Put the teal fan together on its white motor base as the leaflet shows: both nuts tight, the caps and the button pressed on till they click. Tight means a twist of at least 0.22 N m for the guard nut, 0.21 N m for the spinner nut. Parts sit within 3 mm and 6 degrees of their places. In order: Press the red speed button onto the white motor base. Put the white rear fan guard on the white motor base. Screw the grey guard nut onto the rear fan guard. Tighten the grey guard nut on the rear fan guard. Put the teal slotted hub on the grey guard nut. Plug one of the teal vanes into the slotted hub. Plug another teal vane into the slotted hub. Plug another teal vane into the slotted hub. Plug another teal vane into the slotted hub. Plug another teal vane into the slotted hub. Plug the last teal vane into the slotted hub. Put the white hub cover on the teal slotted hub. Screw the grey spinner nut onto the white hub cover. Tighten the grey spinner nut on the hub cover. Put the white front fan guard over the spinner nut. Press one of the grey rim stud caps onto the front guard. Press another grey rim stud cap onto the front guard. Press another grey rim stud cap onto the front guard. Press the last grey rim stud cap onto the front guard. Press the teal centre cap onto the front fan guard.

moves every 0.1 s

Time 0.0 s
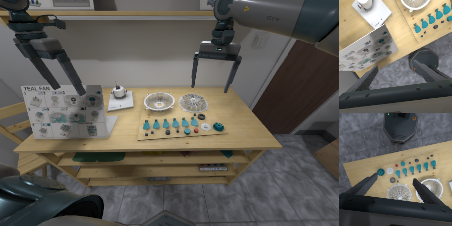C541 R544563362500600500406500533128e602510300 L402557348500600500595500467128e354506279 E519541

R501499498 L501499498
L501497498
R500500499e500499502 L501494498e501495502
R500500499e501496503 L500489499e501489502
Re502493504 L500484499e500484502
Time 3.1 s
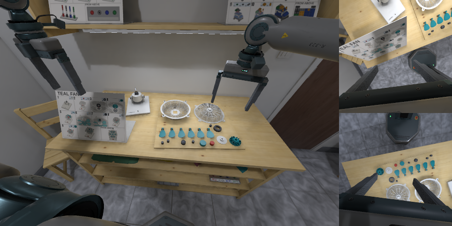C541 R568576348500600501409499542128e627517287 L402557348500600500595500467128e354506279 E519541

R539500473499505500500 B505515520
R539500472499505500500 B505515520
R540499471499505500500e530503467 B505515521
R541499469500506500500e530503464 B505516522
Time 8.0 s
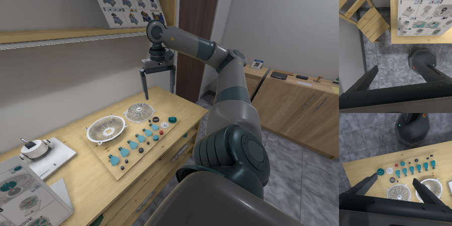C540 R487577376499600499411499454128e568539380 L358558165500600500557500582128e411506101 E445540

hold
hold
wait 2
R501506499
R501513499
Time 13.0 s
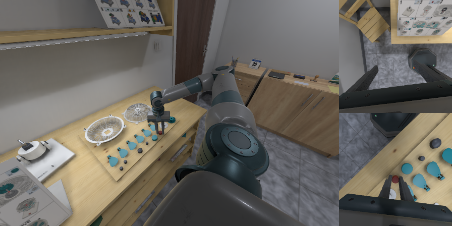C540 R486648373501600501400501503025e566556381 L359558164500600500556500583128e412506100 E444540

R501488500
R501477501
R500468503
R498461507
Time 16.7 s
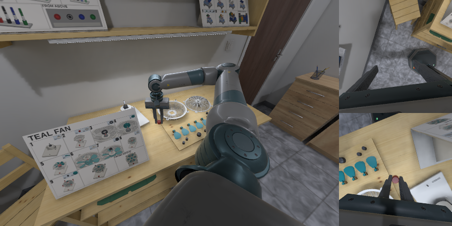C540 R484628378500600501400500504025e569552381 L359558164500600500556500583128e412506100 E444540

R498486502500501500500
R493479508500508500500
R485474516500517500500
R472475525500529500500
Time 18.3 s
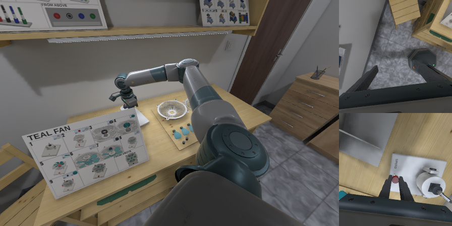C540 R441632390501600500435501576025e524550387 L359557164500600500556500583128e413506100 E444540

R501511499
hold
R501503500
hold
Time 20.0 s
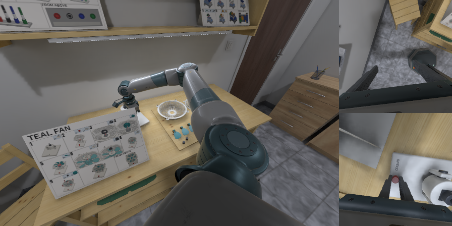C540 R442642389501600500435501576025e524554387 L359557164500600500556500583128e413506100 E444540

R501512499
R501511499e497501500
R500508500e497500500
R500505500
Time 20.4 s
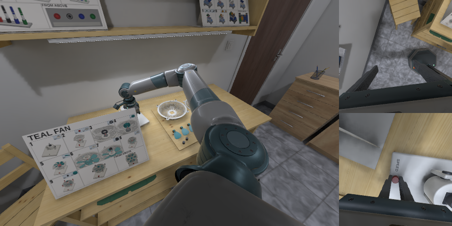C540 R442644389501600500435501576025e524555387 L359557164500600500556500583128e412506100 E444540

R500506499
hold
hold
R501502499
R501499500
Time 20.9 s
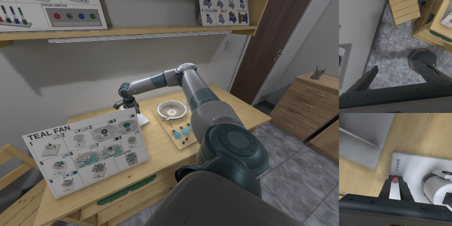C540 R442644390501600500435501576025e523554387 L358557164500600500556500583128e412506101 E444540

R501498500
R501497499
hold
R500496499
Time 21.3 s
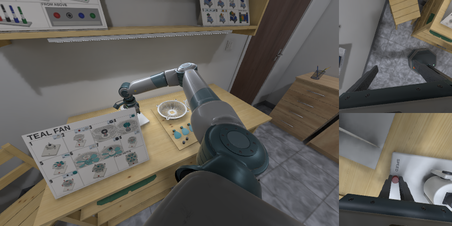C540 R443644389501600500435501576025e524554387 L359557164500600500556500583128e413506100 E444540

hold
hold
R500496499500500500510
R500496499500500500509
hold
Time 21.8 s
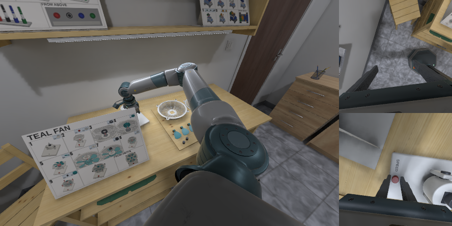C540 R442643389501600500435500576034e524554387 L359557164500600500556500583128e413506100 E444540

hold
R502497500
R502491500
R501480500
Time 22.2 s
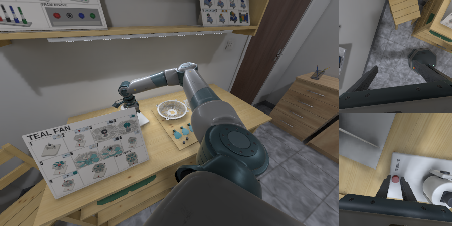C540 R442642389501600500435501576034e524553387 L359557164500600500556500583128e413506100 E444540

R501469500
R502456500
R503446500
R514441502500503500488
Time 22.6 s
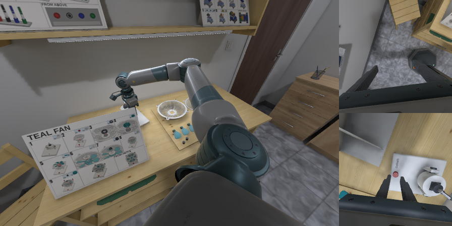C540 R443627389501600500435500576034e526549387 L359557164500600500556500583128e413506100 E444540

R533445505500509500500
R554460508500517500500e552487498
R571481510500525500500e568496495
R580498511500529500500
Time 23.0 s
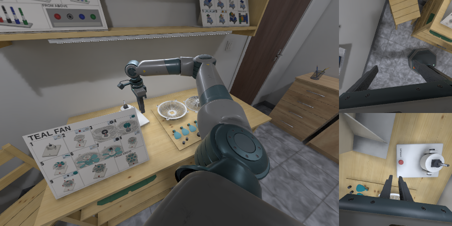C540 R460616392500600501452500588022e542545386 L359558164500600500556500583128e413506100 E444540

R584507512500532500500
R581510512499533500500
R574510510499533500500
R562512508500533500500
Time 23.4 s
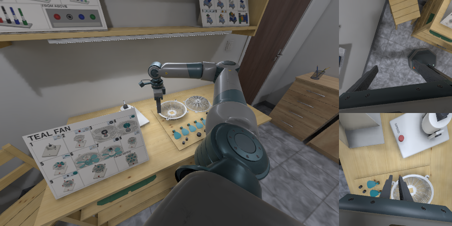C540 R486619396500600500488500599022e567550381 L359558164500600500556500583128e412506100 E444540

R549514506500533500500
R534517504500530499500
R519518503500526499500
R508515501500518499500
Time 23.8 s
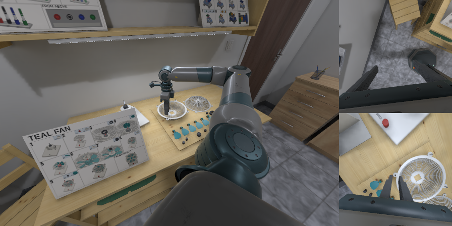C540 R497625398500600500522500598022e579553376 L358558164500600500556500583128e412506100 E444540

R502510500500510500500
R501506499
hold
hold
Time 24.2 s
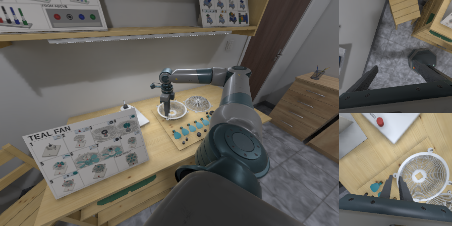C540 R497627398500600500528500596022e579554376 L358558164500600500556500583128e412506100 E444540

hold
R501505499
R502511499501500500500
R503518498
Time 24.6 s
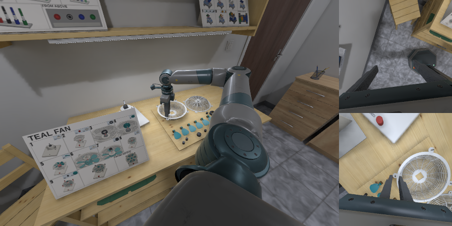C540 R497629398500600500528500596022e579554376 L358558164500600500556500583128e412506100 E444540

R503522498
R502521498
R501517499500500500500
R501512499
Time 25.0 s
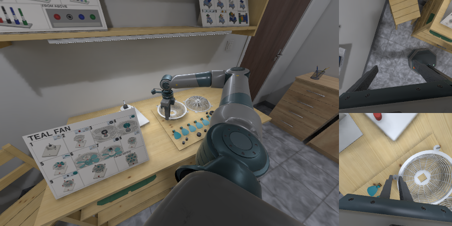C540 R498636397500600500528500596022e579555376 L358558164500600500556500583128e412506100 E444540

R500507500
hold
hold
R501500499
R501500499500500500478
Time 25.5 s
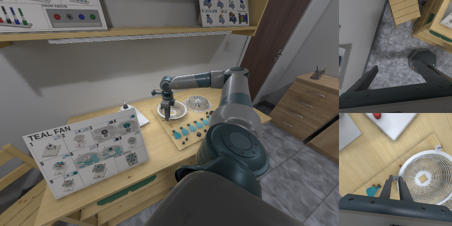C540 R498638397500600500528500596022e579555376 L358558164500600500556500583128e412506100 E444540

hold
hold
hold
R500496499
R500490499
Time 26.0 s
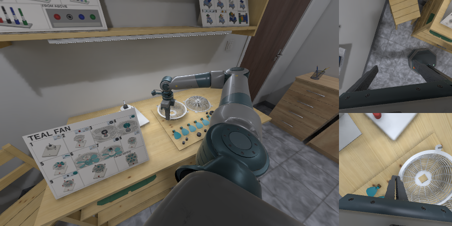C540 R498638397500600500528500596005e579555376 L358558164500600500556500583128e412506100 E444540

R497480499
R493469499
R483461497
R470457495501499500500e474487511
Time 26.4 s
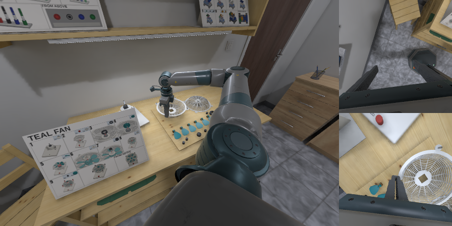C540 R495630397500600500528500596005e577554377 L358558164500600500556500583128e412506100 E444540

R458459492501498500500e462484515
R449463491501497500500e454481517
R445467490501496499500
R443468490500496500500
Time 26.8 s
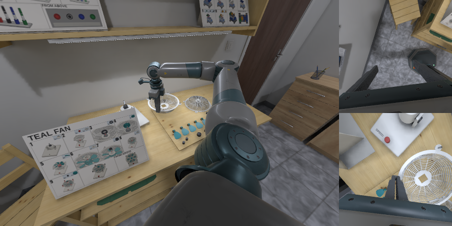C540 R480617394500600500525500597005e564548382 L358557164500600500556500583128e412506100 E444540

R442469490501496500500
R442470489
R441471489501496500500
R441471489500496500500
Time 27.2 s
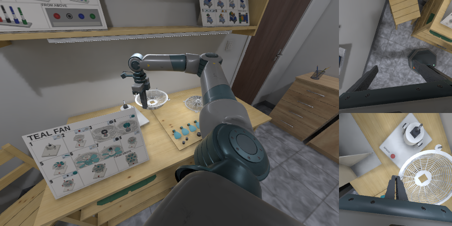C540 R460607391501600500521500598005e545542386 L359557164500600500556500583128e412506100 E444540

R441473490500496501500
R440475490501496501500
R440481490501496501500e439483495
R440488489501496500500
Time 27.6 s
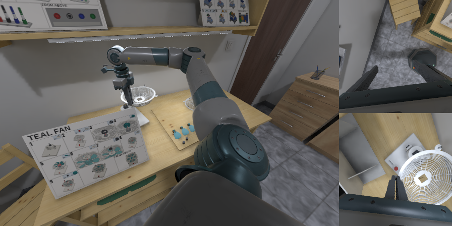C540 R440599388501600500516500599005e525536385 L359557164500600500556500583128e412506100 E444540

R445494490501497500500
R453498491501497501500
R464499493501496501500
R476499495501496501500
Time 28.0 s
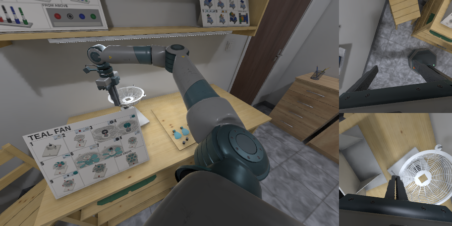C540 R423598385501600500513500599005e508534383 L359558164500600500556500583128e413506100 E444540

R485498497
R492498498501497501500
R495499499
R498499500
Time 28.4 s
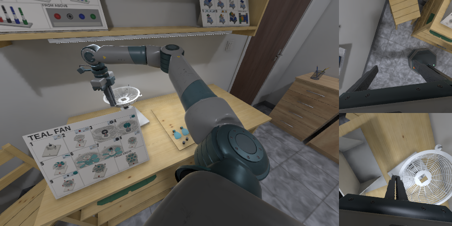C540 R419598384500600500509500600005e504534382 L359558164500600500556500583128e413506100 E444540

hold
hold
R501499500
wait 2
R502500500501500500500
R502502500502501499500
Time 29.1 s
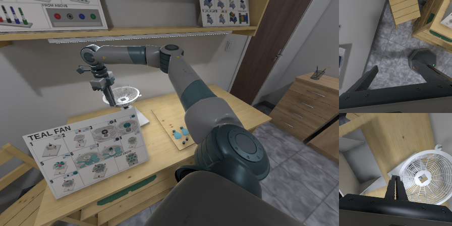C540 R418598384500600500509500600005e504534382 L359558164500600500556500583128e413506100 E444540

R502505500
R502507500
R502510500
R502512500
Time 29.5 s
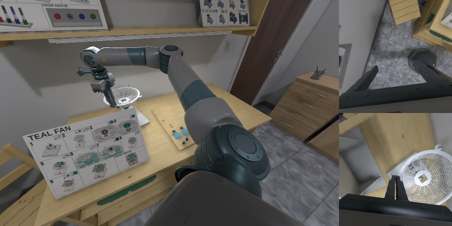C540 R419600384501600502509498600005e503535382 L359558164500600500556500583128e413506100 E444540

R502514500
R501514500
R501514500
R501515500
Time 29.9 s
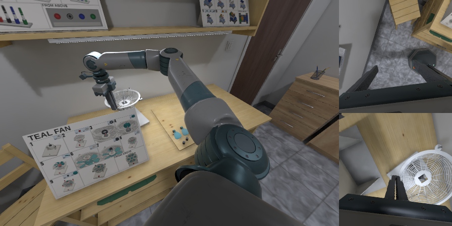C540 R419606384501600502509498600005e503538382 L359558164500600500556500583128e413506100 E444540

R502515500
R502514500
R501514500
R501514500
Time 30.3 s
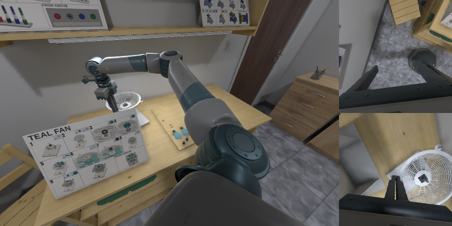C540 R419611384501600502509498600005e503540382 L359557164500600500556500583128e413506100 E444540

R501512500
R501509500
R501505500
R501503500
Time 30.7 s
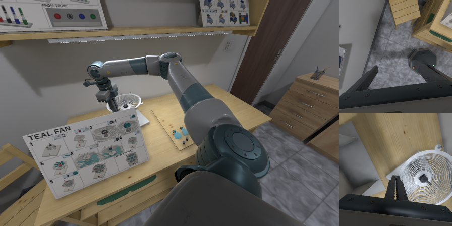C540 R419615384501600502509498600005e503542383 L359558164500600500556500583128e413506100 E444540

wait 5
R502499500
hold
hold
R502499500500500500511
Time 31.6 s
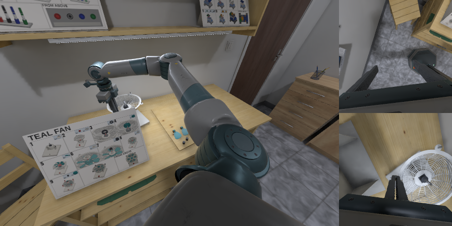C540 R419615384501600502509498600005e503542383 L359558164500600500556500583128e413506100 E444540

hold
hold
hold
R501496500
R501490500
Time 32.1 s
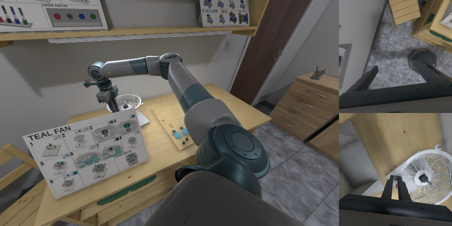C540 R419615384501600502509498600016e503542383 L359558164500600500556500583128e413506100 E444540

R505481501
R511472502
R525471506500499500540e523485503
R542479509499497500540
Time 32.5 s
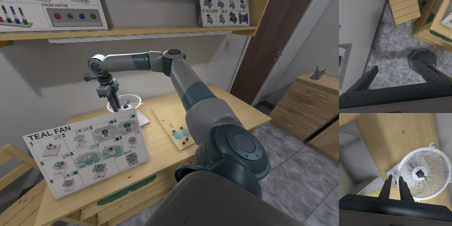C540 R422608385501600502509498600024e507539383 L359558164500600500556500583128e413506100 E444540

R558491513499495500540
R569502516499493500513
R575508518499491500500
R577511518499491500500
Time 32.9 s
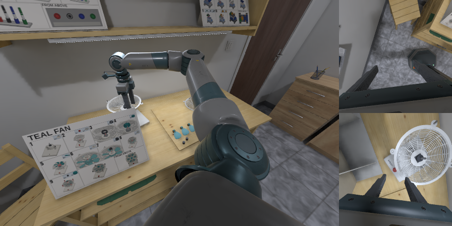C540 R445607391500600502500498600068e527540386 L359557164500600500556500583128e413506100 E444540

R578512518499490500500
R577512517500490499500
R577512517500490499500e569514490
R577512517500490499500e567513486
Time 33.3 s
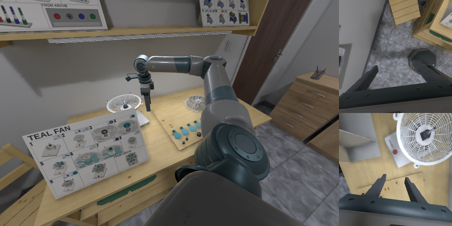C540 R468610396500600502490498599068e552545385 L359557164500600500556500583128e412506100 E444540

R578512518499491499500
R578512517499491499500
R577511517499490500500
R577511517500490500500
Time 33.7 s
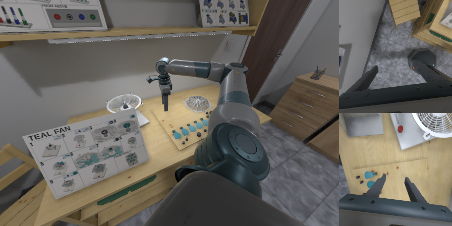C540 R496616403500600501477499597068e575551378 L359558164500600500556500583128e412506100 E444540

R577511517500490500500
R577512517500490499500
R577512517500490499500
R577512517500490499500e543516467
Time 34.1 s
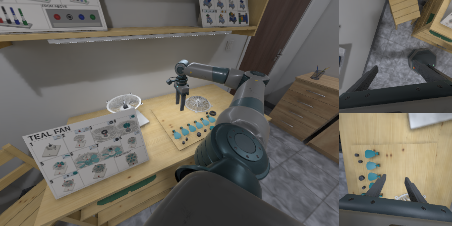C540 R522620409499600501466499594068e593556367 L358558164500600500556500583128e412506100 E444540

R577511518500491499500e540515467
R577512517500491499500e535516468
R577512517500491499500
R577512517500490499500
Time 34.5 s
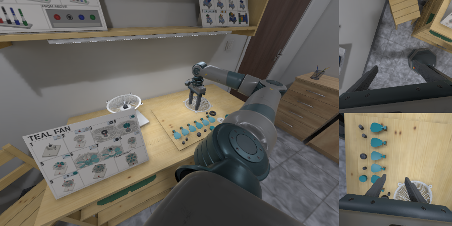C540 R547624415500600500456500590068e606562356 L358558164500600500556500583128e412506100 E444540

R577512517500490499500
R577511517500490499500e521507475
R575511517500490499500e516507480
R570512515500490500500e512506485
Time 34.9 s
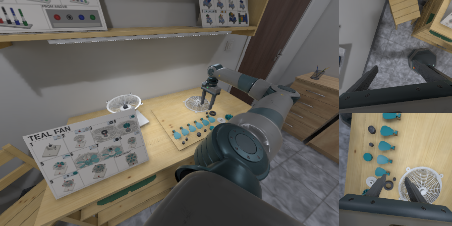C540 R573628421500600500446500584068e613564348 L358558164500600500556500583128e411506100 E444540

R560514513500490499500e509502488
R548516510501490499500e506503492
R533517507501491499500
R518517503501492499500
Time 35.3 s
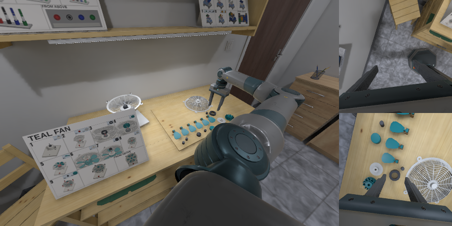C540 R588634425500600500437500577068e616565345 L358558164500600500556500583128e411506100 E444540

R507515501
R502510500500497499500
R500506500500499500500
hold
